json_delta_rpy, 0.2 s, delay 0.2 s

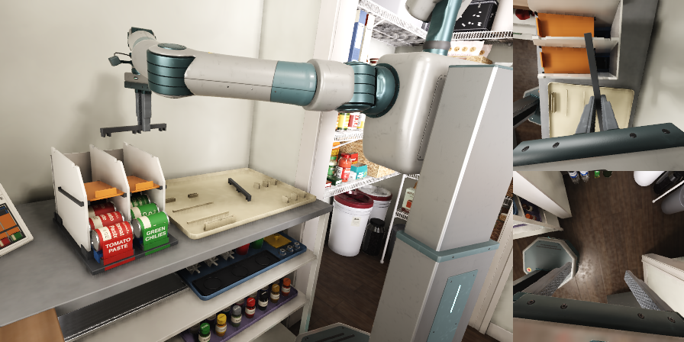R 278 -497 143, 0 0 -100, 0 -100 0, 128. L 477 707 295, 0 -1 -100, 84 54 0, 13. Base. Camera -527 752 467, 87 -40 -29, -39 -92 10

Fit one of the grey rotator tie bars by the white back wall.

{"right": {"position": {"x": 0.1, "y": 0.3, "z": 0.2}}, "left": {"position": {"x": -8.1, "y": 34.7, "z": -7.2}, "rotation": {"roll": -0.2, "pitch": 0.0, "yaw": -2.7}, "grip": 0.00}}
